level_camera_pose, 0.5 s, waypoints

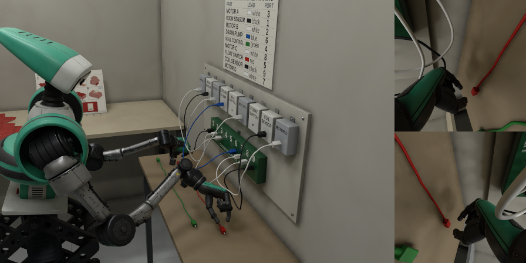R 92 714 1081, 21 71 -67, 96 0 29, 11, tips 14 28 124, 16 66 126, 6 43 74, -10 40 66, -22 39 59. L -81 712 1613, -24 71 67, -94 1 -34, 11, tips 15 -29 124, 15 -66 125, 6 -44 74, -10 -40 66, -21 -39 59. Base. Camera 1522, 0 34 94, 100 -1 0
R523678520521571433596500529011t500500500i500500500m500500500r500500500l500500500 L480678653476571567406501466011t500500500i500500500m500500500r500500500l500500500 B500500500

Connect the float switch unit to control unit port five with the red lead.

Rt499499500i500499500l501501500 Lt499499500r500500499
